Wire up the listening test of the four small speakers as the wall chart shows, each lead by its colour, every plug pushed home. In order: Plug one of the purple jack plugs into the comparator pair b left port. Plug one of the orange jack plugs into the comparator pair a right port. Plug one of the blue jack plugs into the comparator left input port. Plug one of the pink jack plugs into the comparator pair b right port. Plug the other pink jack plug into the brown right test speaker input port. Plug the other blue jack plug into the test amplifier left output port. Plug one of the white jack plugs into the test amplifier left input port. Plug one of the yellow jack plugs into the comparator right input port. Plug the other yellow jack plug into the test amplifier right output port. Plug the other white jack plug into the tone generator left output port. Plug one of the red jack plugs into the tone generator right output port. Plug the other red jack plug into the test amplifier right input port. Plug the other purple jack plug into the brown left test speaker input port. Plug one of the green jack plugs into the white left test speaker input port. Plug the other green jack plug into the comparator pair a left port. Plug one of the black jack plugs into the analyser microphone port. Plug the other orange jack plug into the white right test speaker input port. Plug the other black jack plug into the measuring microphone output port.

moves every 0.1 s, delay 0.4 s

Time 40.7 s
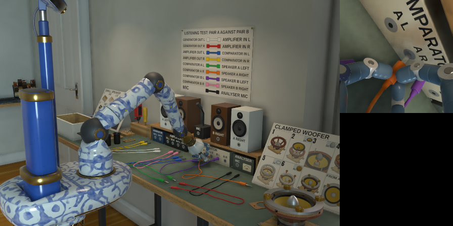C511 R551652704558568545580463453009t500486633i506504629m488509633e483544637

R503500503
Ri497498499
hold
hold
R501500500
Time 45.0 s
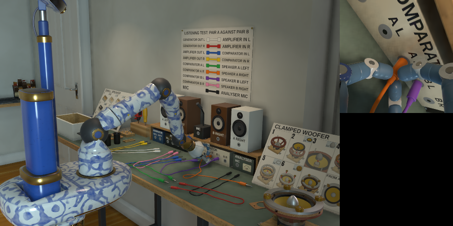C511 R553652706564555554576459451010t500487633i509505632m486506633e491550632

hold
R503499503t500511493i489493492m516493490
R502499502
R501499501t500507495i493496495m512496493
Rt500500498i501501499m504500497
Rt500495499i507504501m498503499
Rt500494499i508505501m497504499
Rt500494500i507504502m497505500
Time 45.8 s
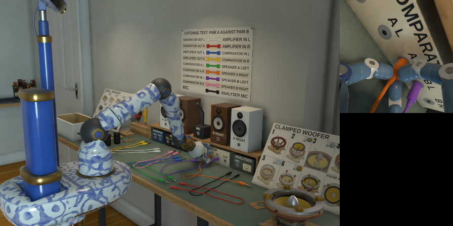C511 R553652706564555554576458451010t500487633i509505631m486506633e491550632

Rt500497500m497504500
Rm498503501
Rt500501500
R499500499
R498500498t500500501
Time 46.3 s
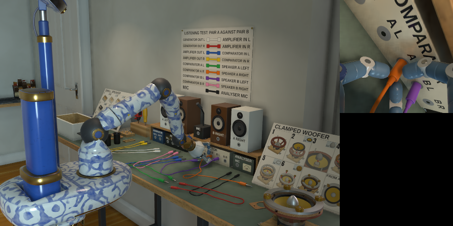C511 R553652706565554554576458450020t500481632i515509632m484509632e491550632

R498498498m499500500
R497495498t500499500
R493491499499502501500
R489489500499504502500
R483487502498506502500m501499500
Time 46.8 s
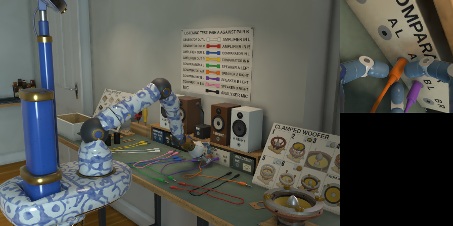C511 R553652706565554554576458451023t500481633i517510632m483511633e491550632

R478487504497508503500
R470487508497510505500
R464488510497513506500
R460491512496515507500
R457494515496516507500e461491525
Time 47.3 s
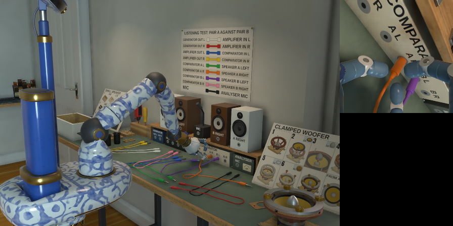C511 R546646706566557548574459446024t500480632i517510632m482511633e485544634

R455496516497516507500e469496520
R454497516497516508500e476500516
R456498516497516508500
R460500515497515508500
R467501512497513507500
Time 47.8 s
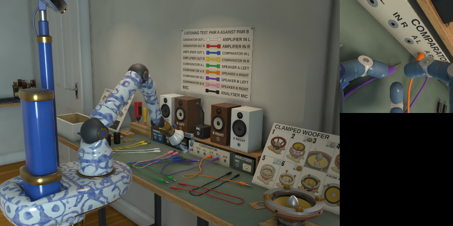C511 R526642711569567529563464431023t500480632i517510632m483510633e465535646

R474502510498511506500
R481503508499508505500
R489503505499506503500
R495503502
R499502501500501501500
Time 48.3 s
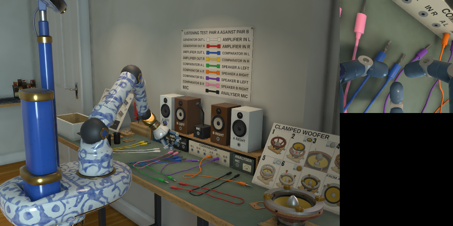C511 R505642718563577508548469418023t500480632i517510632m483510633e457537654

hold
R501501500
hold
hold
R504502499500502500500
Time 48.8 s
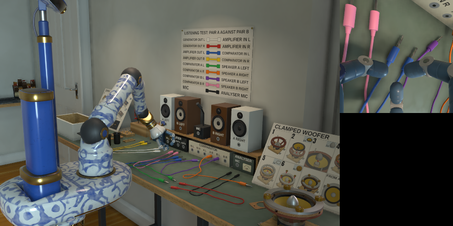C511 R501643720560580502543470415023t500480632i517510632m483510633e457540656

R508505498500504500500
R512509498500506500500
R515511498500507500500
R516513498500507500500
R514513498500506500500
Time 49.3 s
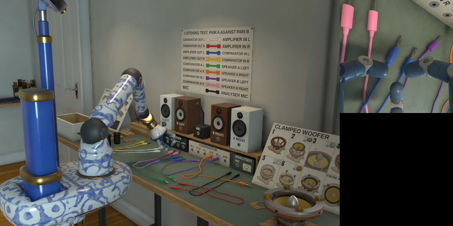C511 R502644720560580501541470414023t500480632i517510632m483510633e457541657

R509510499500504500500
R504506500
hold
R500501500
hold
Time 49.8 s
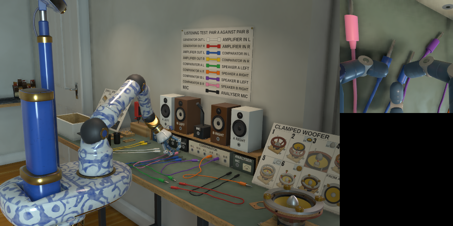C511 R509651718560580493531470410023t500480632i517510632m483510633e461548660

hold
R500502500
R500505500500499500500
R499508500500498500500
R499509500501498500500
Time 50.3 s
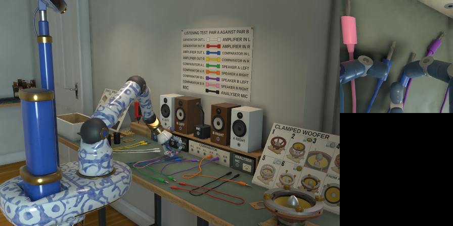C511 R510652719560580493530470410023t500480632i517510632m483510633e461550661

R500507500501497500500
R500505500500494500500
R500502501500490500500
R499500501500486500500
R500500500500484500500
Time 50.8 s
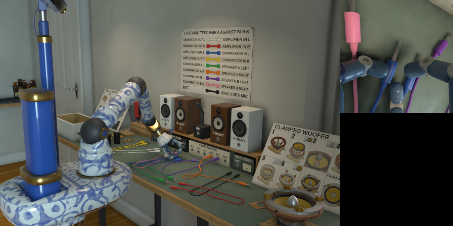C511 R510656719560580495533470410023t500480632i517510632m483510633e461552661

R500500500500484500500t500501500
R500500500500484500500
R500500500500484500500
R500500500500485500500
R499501500500486500500
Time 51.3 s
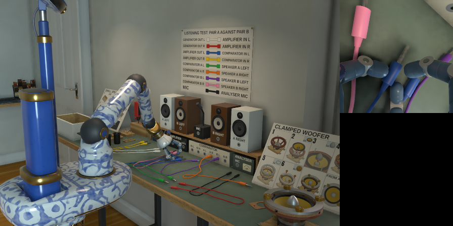C511 R510657720560580509552470420023t500480632i517510632m483510633e462548659

R500501500500491500500
R500501499500496501500
R500501500t500499501
hold
hold
